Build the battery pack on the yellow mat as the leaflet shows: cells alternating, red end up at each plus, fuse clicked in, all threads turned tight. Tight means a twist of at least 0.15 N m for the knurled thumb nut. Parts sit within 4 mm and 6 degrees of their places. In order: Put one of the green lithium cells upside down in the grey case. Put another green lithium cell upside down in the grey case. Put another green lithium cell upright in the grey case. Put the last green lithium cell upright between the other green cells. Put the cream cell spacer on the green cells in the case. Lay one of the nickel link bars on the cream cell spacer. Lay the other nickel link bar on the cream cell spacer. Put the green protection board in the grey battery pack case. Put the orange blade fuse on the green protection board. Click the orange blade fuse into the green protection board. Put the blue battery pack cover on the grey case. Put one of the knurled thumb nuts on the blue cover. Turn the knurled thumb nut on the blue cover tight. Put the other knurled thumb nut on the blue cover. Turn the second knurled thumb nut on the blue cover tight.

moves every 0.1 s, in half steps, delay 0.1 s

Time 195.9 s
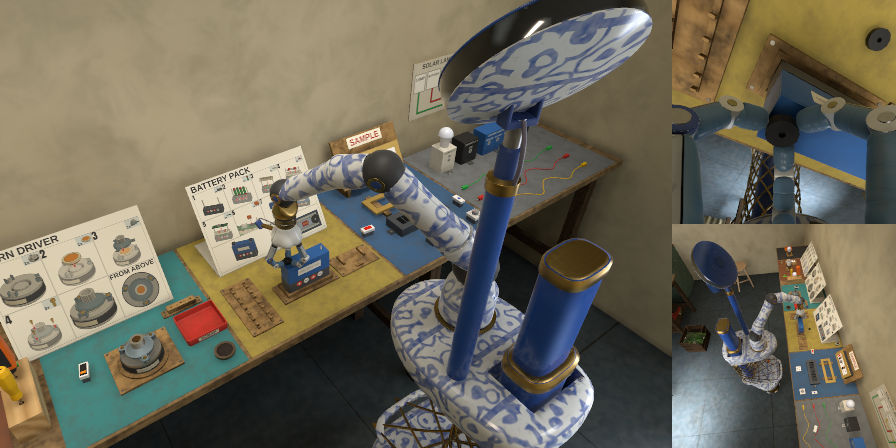C539 R466755527500600500577500564025t500478632i517510632m483510632e527651490

R500500500500382500500t500499500
R500498500501382502500t500499500i502501500m497501500
R500498500501384502500i501501501m498501500
R500498500502384499500i501501501
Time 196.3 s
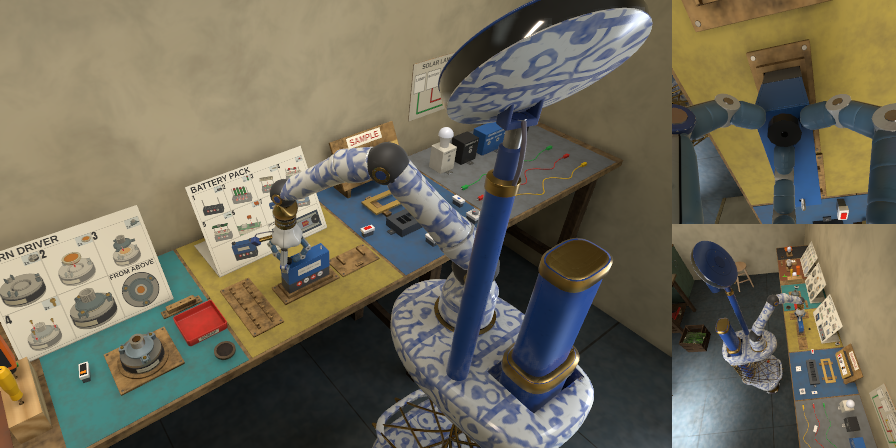C539 R466755527500600500488500599032t500475632i521511632m479512632e530650497

R500500500502384499500
R500498500502384499500i500501500
R500498500503384501500i500501500
R500500500501382502500
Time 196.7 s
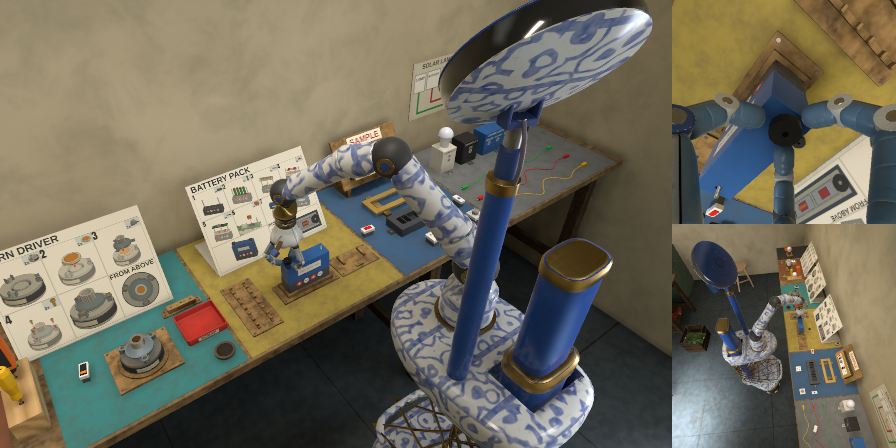C539 R466755527500600500416500555033t500475632i521512632m479512632e533650503

R502500499502384499500
R500498500502384499500
R499498498502384499500
R500498500503384501500
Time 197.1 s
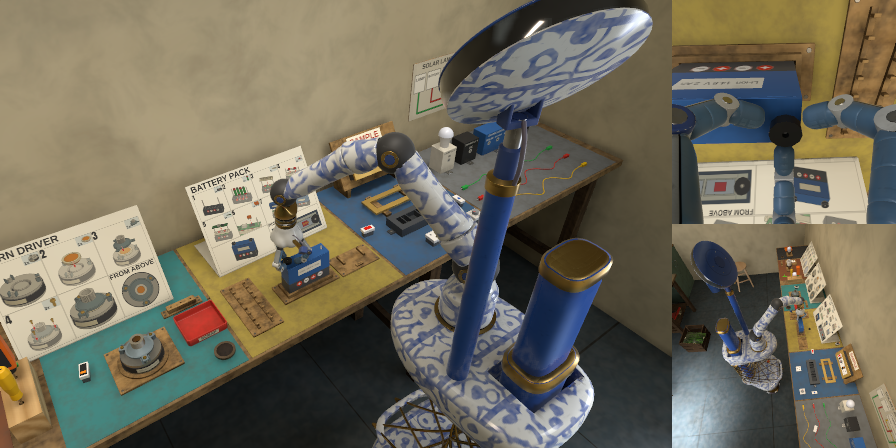C539 R466755527500600500404500471034t500475632i521513632m479512632e535651509

R500500500503384501500
R502500499502382499500
R500500500502384499500
R500498500503384501500
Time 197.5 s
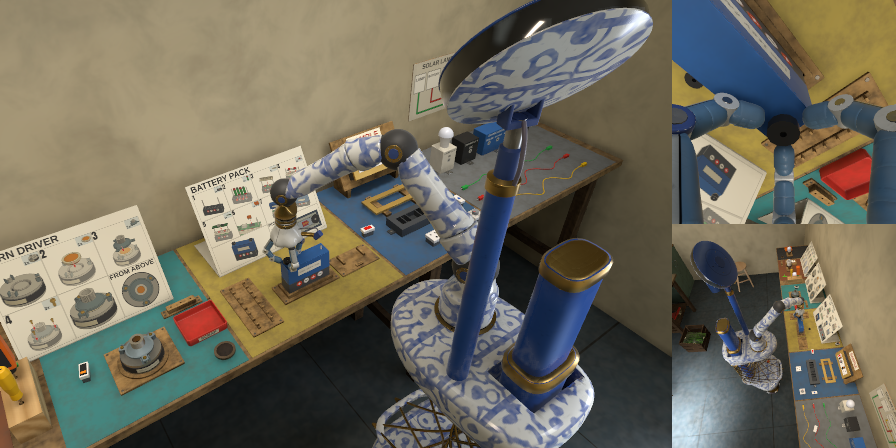C539 R466755527500600500461500408034t500475632i521513632m479512632e537653516

R500498500503384501500
R502498499502384499500
R500500500502386499500
R500500500503406501500
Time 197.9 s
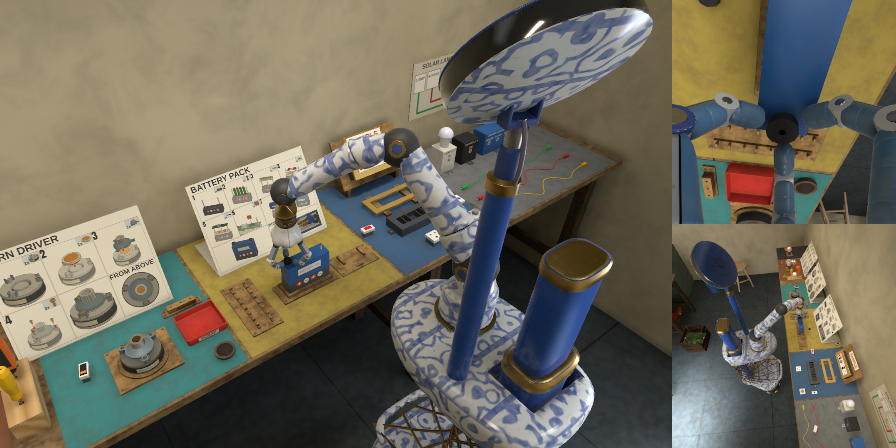C539 R466755527500600500536500407034t500475632i521513632m479512632e539655520

R500500500501428502500
R500498500500460500500
hold
R502500499
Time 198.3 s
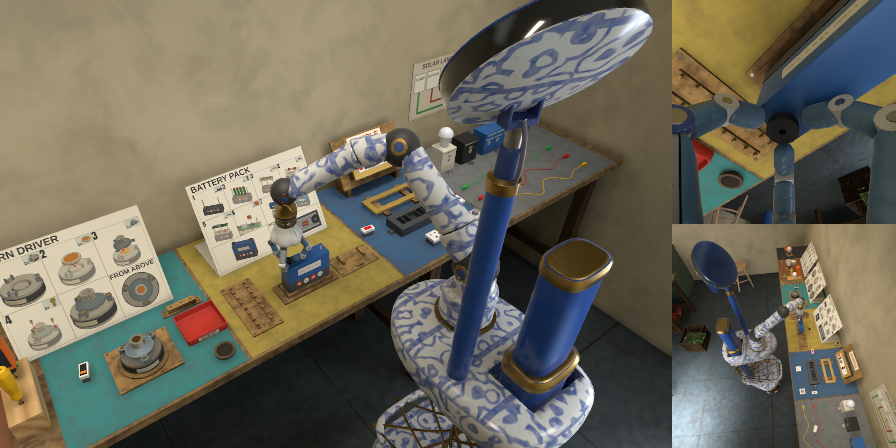C539 R466754527500600500580500439034t500475632i521513632m479512632e540657525

hold
Rt500503500i498499500m502499500
R500500500500502500500t500505500i496497500m504498500
R500500500500504500500
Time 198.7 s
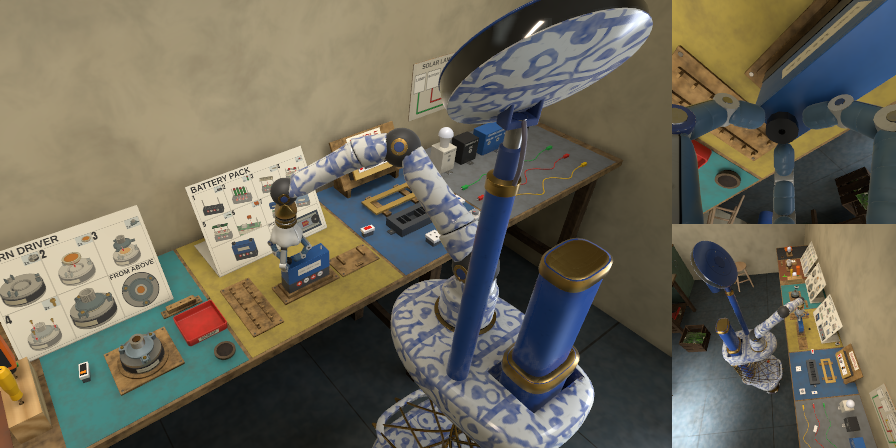C539 R466755527500600500579500439031t500476632i521512632m479512632e540657525

R500500500500510500500t500504500i496497500m504497500
R500498500500516500500t500498500i496498500m504497500
R500498500500530500500i496498500m504497500
R500500500498548501500t500499500i499500500m501500500
